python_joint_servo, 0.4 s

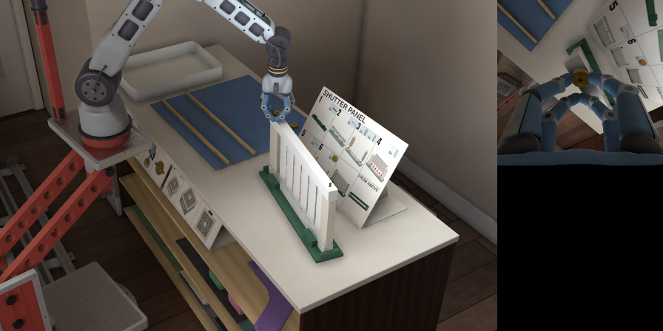R joints 42 29 100 0 51 5, 648 -375 267, -1 0 -100, 68 -73 -1, 20, tips 18 -17 146, 18 19 146, -18 3 145, -18 -6 146. Torso joints 494. Base. Camera -586 -1760 1404, 51 63 -58, 78 -63 0
arm.servo_j([0.737, 0.509, 1.747, -0.003, 0.891, 0.087])
arm.gripper.move(0.020)
arm.move_thumb(0.018, -0.017, 0.146)
arm.move_index(0.018, 0.019, 0.146)
arm.move_middle(-0.018, 0.003, 0.145)
arm.move_ring(-0.018, -0.006, 0.146)
torso.move(0.494)
base.move(0.000, 0.000, 0.000)

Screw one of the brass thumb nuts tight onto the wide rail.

arm.servo_j([0.738, 0.508, 1.751, -0.002, 0.888, 0.187])
arm.gripper.move(0.005)
arm.move_thumb(0.019, -0.004, 0.141)
arm.move_index(0.016, -0.002, 0.138)
arm.move_middle(-0.018, -0.017, 0.134)
arm.move_ring(-0.018, 0.014, 0.136)
